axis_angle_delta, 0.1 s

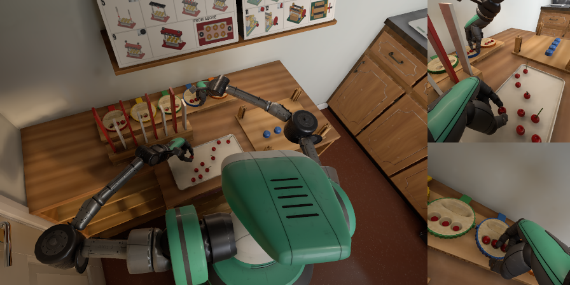R 699 28 58, -2 14 -99, 99 10 0, 13, tips 15 27 124, 15 67 126, 6 44 74, -10 40 66, -21 39 59. L 426 120 52, -23 -52 -82, -92 40 0, 5, tips 15 -31 124, 16 -59 125, 7 -44 68, -10 -40 60, -21 -40 54. Base. Camera -6 211 923, 47 -20 -86, -24 -97 9

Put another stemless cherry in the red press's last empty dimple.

right position: -0.1 0.1 -0.4; gripper: 1.4; thumb: 0.0 0.0 0.0; index: 0.0 0.0 0.0; middle: 0.0 0.0 -0.1; ring: 0.0 0.0 -0.1; little: 0.0 0.0 0.0
left position: -0.6 3.2 2.0; rotation: 0.23 0.39 0.89 1.1; gripper: 0.0; thumb: 0.1 -0.7 -0.2; index: 0.0 0.6 -0.2; middle: 0.0 0.0 -0.3; ring: 0.0 -0.1 -0.2; little: 0.0 -0.1 -0.2
base: 0.0 0.0 0.0
